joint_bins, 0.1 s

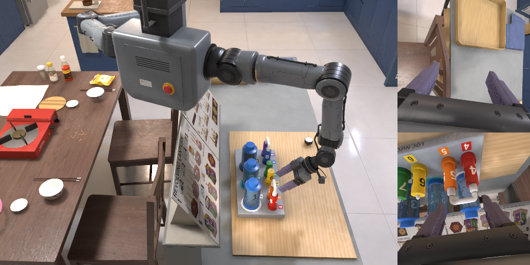R joints 10 99 -87 98 -34 43 -30, 17 -486 179, -26 67 -70, -93 -37 0, 73. L joints 76 63 -86 96 -48 -12 -46, 609 327 329, 52 -22 -83, 19 -91 36, 94. Torso joints 606. Base. Camera -1018 -620 1304, 68 33 -65, 42 -91 -2

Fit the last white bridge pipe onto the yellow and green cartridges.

128 136 129 135 127 129 128 199 128 128 128 128 128 128 128 255 128 128 128 128
